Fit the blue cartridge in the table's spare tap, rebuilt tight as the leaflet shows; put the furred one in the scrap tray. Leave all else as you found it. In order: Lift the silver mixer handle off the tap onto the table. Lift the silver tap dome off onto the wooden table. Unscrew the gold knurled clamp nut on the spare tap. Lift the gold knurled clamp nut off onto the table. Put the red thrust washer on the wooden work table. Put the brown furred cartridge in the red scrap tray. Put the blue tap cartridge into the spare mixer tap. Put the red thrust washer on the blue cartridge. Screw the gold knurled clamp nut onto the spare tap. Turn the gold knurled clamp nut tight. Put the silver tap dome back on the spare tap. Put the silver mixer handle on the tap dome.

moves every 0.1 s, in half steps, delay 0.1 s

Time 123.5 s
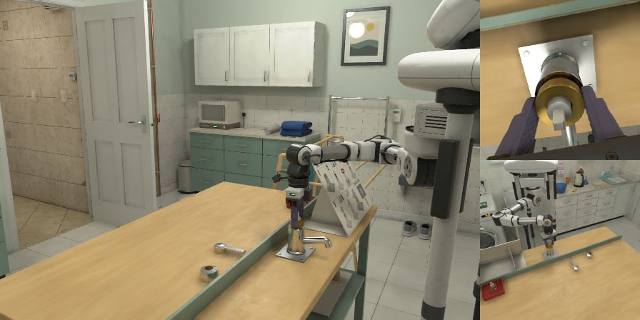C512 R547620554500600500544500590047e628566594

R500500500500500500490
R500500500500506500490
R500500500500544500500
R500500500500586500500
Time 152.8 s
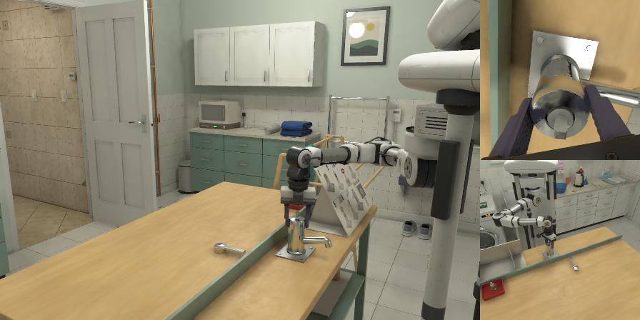C512 R547622554500600501599500487055e628568594

R501516498
R501514498
R501508498
R501502498
R501498498
R501496498
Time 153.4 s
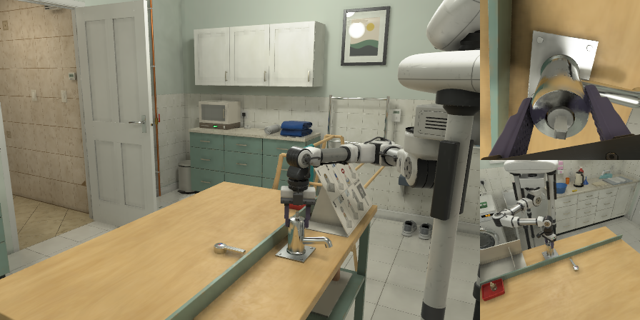C512 R547622554500600501599500487055e628568594

hold
hold
R501498498
R501500498498500499520
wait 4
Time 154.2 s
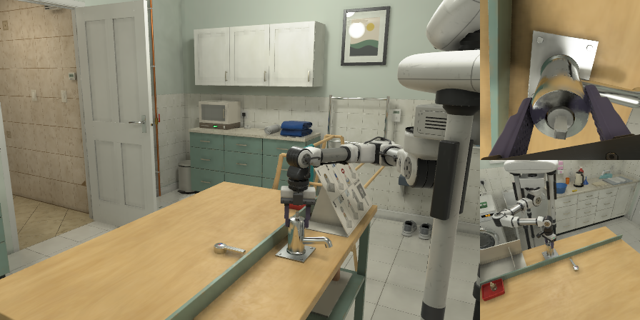C512 R547622554500600501599500487058e628568594

hold
hold
hold
R500484500
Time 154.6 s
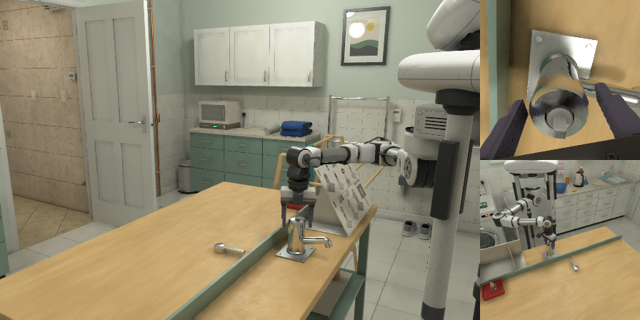C512 R547622554500600500599500487075e628568594

R500462500e497488501
R500434500
R494420499500496500488
R466430502500484500500
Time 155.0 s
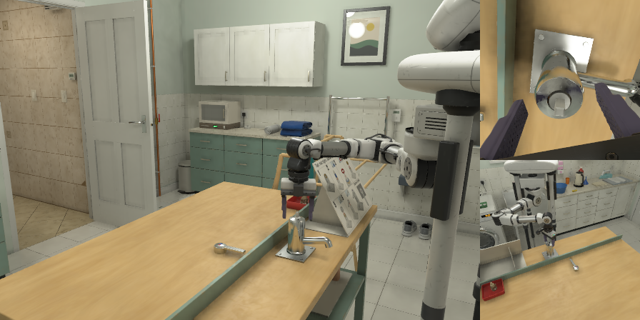C512 R547612554500600500599500487075e628565594

R433458503500468500500
R404486503500454500500
R391506504500446500500
R387522502500442500500
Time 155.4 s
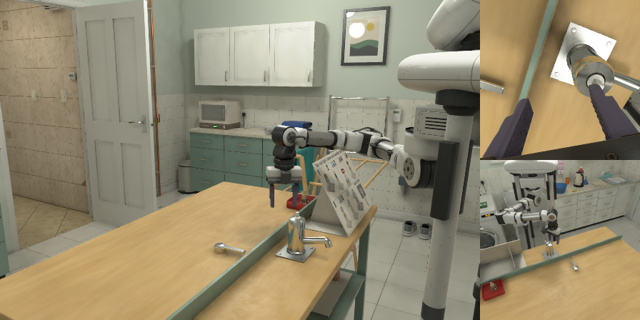C512 R533605555500600500599500512063e616559593

R389536503500442500500
R391546504501442503500
R393552505501442503500
R394554503501442503500
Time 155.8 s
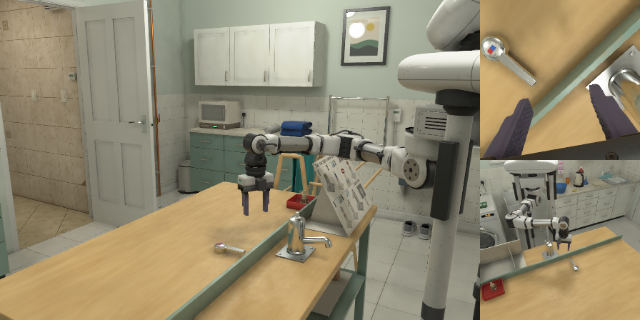C512 R510612556501600500586500550063e596561589

R394554503502442501500
R395556504501444503500
R404560503501448503500
R437566505501464503500
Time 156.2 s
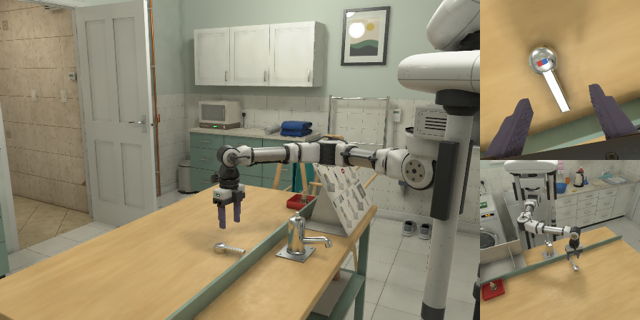C512 R489622556501600499560500580063e578565580

R471568502502482501500
R493546501
R499520502
hold
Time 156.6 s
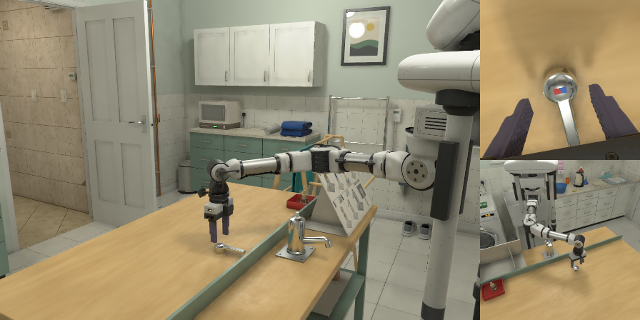C512 R482633557501600500549499587063e570570574

hold
R500512500
R500528500
R500546500
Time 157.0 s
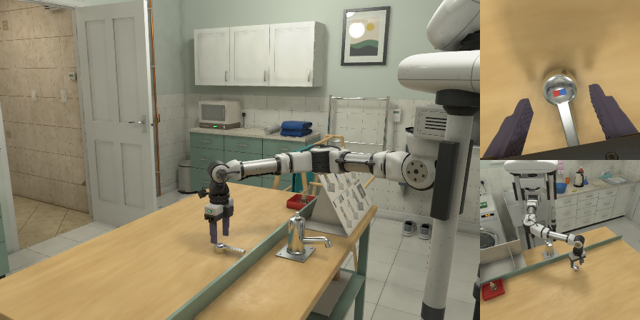C512 R483635557500600500550499587063e571571574

R500552500
R502544501e504532495
R500528500499498502500e505524498
Re504512500
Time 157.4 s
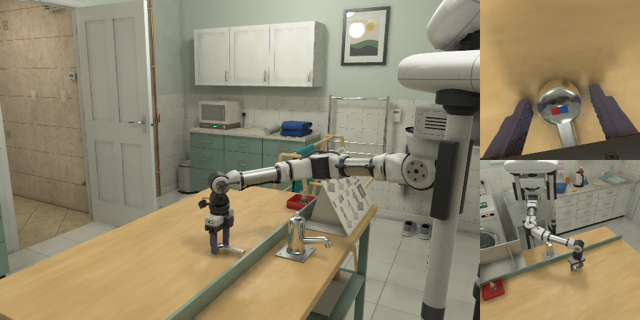C512 R483644557500600500549500587063e571576573

R500504500500500500500
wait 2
R500500500500500500460
R500500500500500500460
R500500500500500500460
hold
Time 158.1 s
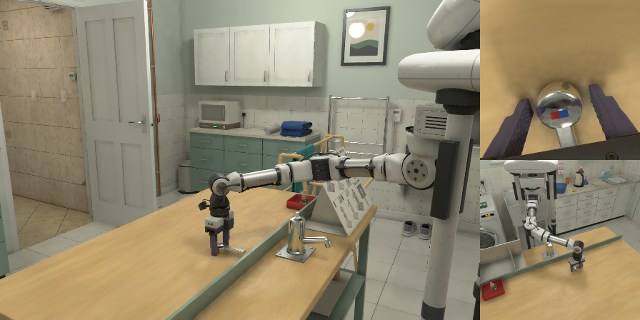C512 R483645557500600500549500587063e571577573

hold
R500500500500500500460
R500500500500500500490
R500500500500500500490
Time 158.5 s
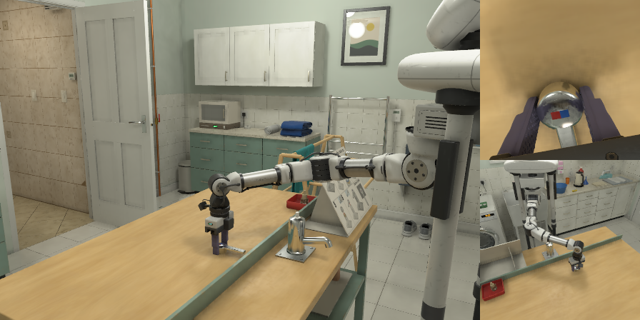C512 R483645557500600500549500587043e571577573

R500500500500500500490
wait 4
R500484500
R500464500
R503436499
R507418499
R524414500
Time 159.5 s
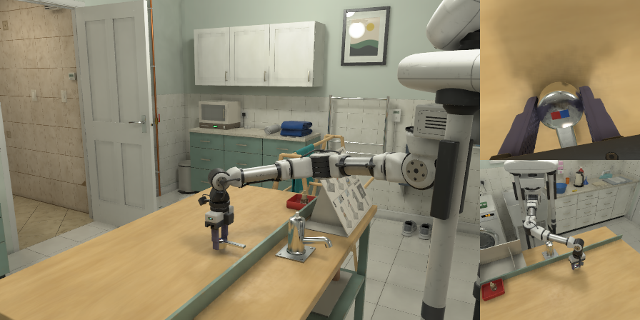C512 R483638557500600500549500587043e571574574

R546422501
R569436498
R584444498
R593450498
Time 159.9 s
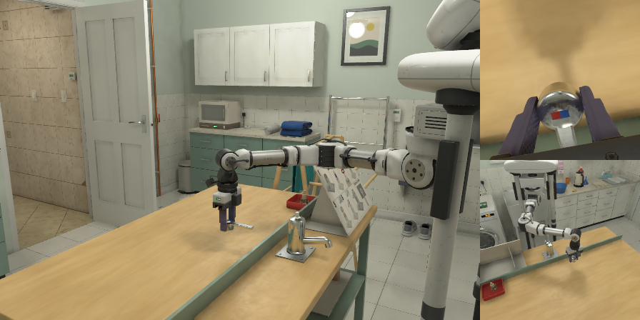C512 R491622556500600500549500587043e578566580

R595450498498500499500
R596450497
R596452497
R596456497
